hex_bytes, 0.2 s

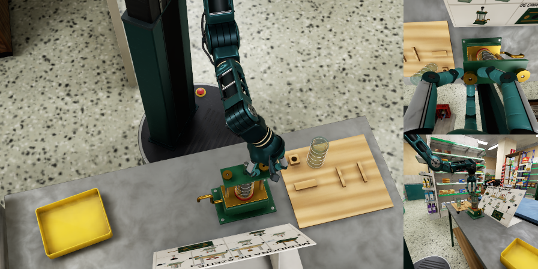R 117 1443 688, 0 100 1, -94 0 33, 32, tips 0 -24 152, 21 12 152, -21 12 152. Base. Camera 1668, -3 88 48, 100 4 0

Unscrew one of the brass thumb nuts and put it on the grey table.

80080080080880185AD548008138008008008008137F77F5800800800
